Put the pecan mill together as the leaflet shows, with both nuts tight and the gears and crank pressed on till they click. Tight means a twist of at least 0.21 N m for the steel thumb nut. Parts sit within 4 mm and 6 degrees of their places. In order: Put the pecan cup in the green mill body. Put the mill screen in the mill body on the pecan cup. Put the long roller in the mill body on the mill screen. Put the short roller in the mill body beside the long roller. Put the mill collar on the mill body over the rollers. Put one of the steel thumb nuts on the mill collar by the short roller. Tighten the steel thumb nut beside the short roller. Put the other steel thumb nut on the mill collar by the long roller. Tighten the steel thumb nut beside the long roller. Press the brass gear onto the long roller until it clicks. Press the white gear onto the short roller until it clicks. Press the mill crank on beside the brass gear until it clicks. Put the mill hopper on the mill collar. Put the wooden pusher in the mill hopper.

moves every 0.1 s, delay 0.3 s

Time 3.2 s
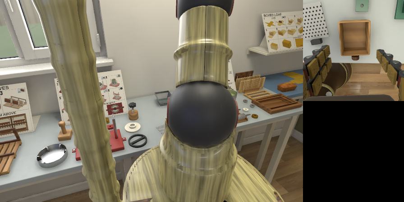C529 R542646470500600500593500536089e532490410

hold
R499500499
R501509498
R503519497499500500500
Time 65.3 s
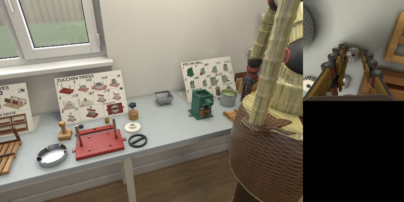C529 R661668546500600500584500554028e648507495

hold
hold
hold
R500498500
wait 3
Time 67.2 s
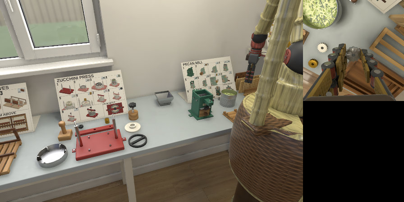C529 R658627545500600501555499584027e643479478

R442498491500480500500
R441499492500480501500
R441499492500481501500
R441499492500481501500
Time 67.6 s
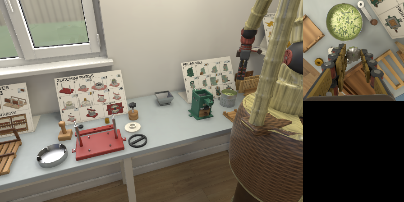C529 R639622543501600500529500596027e633473474

R441500492500481501500
R441500492500481501500
R442500492500481501500
R442500492500481501500
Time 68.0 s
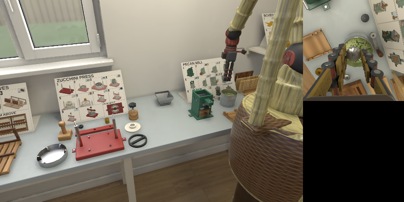C529 R614622539501600500501500600027e621471472

R442500492500480501500
R443500493500481501500
R445500493500482501500
R450501494500483501500
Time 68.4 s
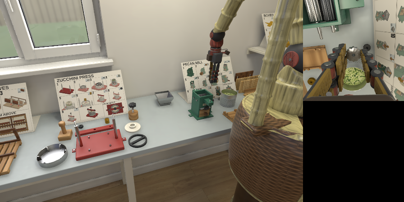C529 R590623536501600500474500597027e608472470

R464506495500487501500
R479512496500492501500
R492509498
R499503499
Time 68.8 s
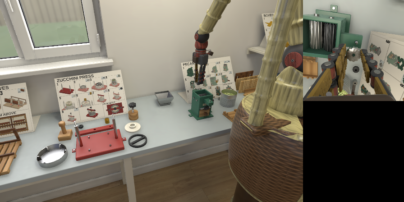C529 R568624533501600500451500587027e596473469

R501498500500500501500
R501498499
hold
hold
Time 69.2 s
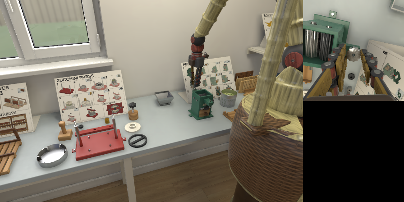C529 R564627532500600500447500585027e593476470

hold
R503498499
R503498500
hold
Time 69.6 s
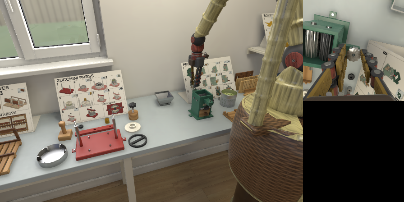C529 R564627532500600500447500585027e593476470

hold
hold
R506501501
R511504503
R511507503
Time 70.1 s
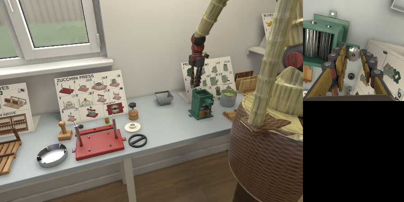C529 R564627532500600500447500585027e593476471

R506506502
R502505501
R501502500
R501500499
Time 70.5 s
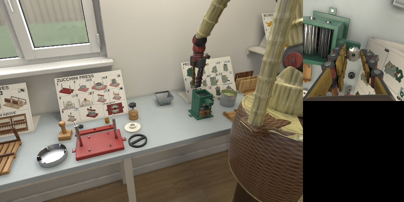C529 R567629533500600500447500585027e594478472

hold
R502500499
hold
R501499498
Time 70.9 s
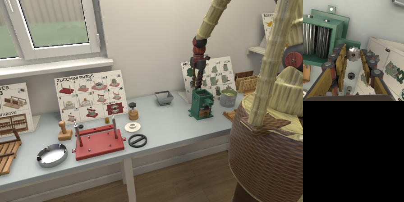C529 R567631534500600500447500585027e594479473

R500498499
R500501499
R501504499
R502504499
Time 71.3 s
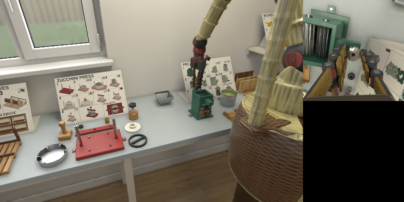C529 R567632534500600500447500585027e594479473

R501501499
hold
hold
R501500499500521501500
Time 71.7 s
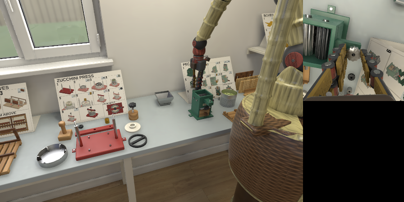C529 R567633534500600500447500585027e593480474

R501500499500542501500
R501500499500553501500
R500500500500555501500
R500500500500555501500
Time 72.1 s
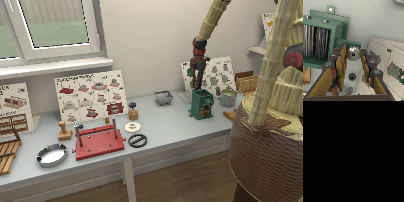C529 R567633534500600500455500589027e593480474

R500500500500555501500
R500500500500555501500
R500500501501554501500
R500500501501554501500
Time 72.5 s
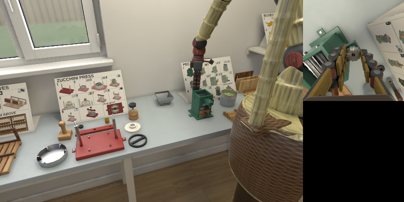C529 R567633533501600499529500596027e593480474

R500500501501555501500
R501500502501555501500
R501500502501555501500
R501500502501555501500
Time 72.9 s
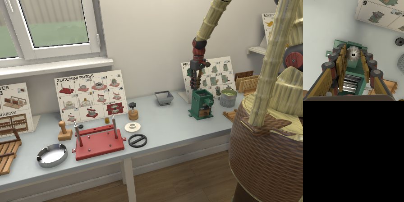C529 R567633533501600499587500549027e593481474

R502500502501555501500
R502500502501554501500
R502500502501554500500
R502500502501555500500
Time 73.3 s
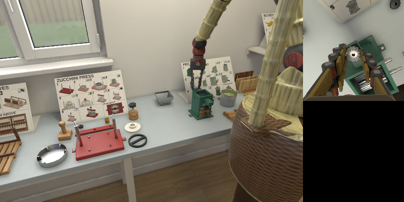C529 R567633533500600499596499474027e593481474

R503500502501555500500
R503500501501555500500
R503500501501554500500
R503500501501554500500
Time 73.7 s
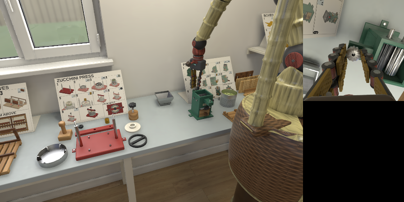C529 R567633533500600499551499414027e593481475

R503500501501555500500
R503500500501555500500
R503500500500551500511
R503500500500533500500
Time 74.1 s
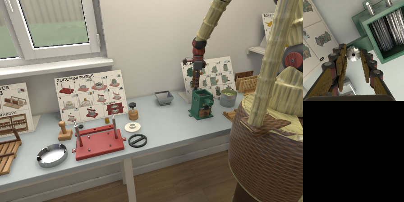C529 R567633534500600499477499403027e593481474

R503500499501514500500
hold
hold
hold
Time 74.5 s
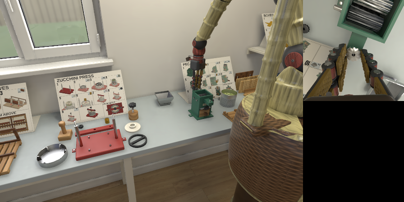C529 R567633534500600499422499437027e594481475

R501498498500496500500
R501498499500477500500
R501498500500456500500
R501498500500444500500
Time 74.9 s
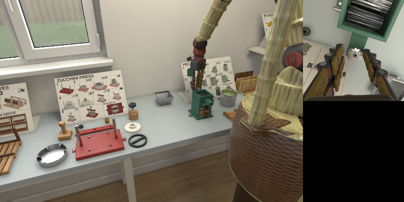C529 R568634534500600500420500440038e594481474

R501499499500442500500
R501499499501442500500
R501498499501442500500
R501497499500442500500
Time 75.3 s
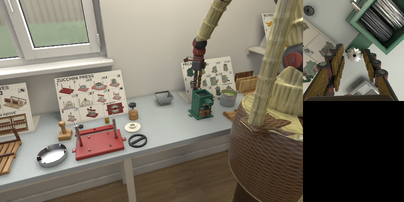C529 R567634534500600499461499408038e594481474

R501498499500442500500
R502499499500442500500
R502499499501442500500
R501498499501442500500
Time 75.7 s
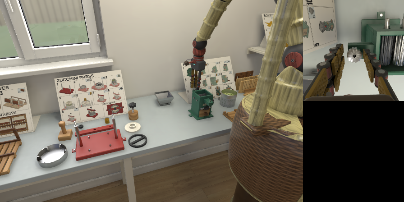C529 R567633534500600500542500409038e594481474

R501498499500442499500
R501498499500442499500
R501498499500442500500
R501498499500442500500
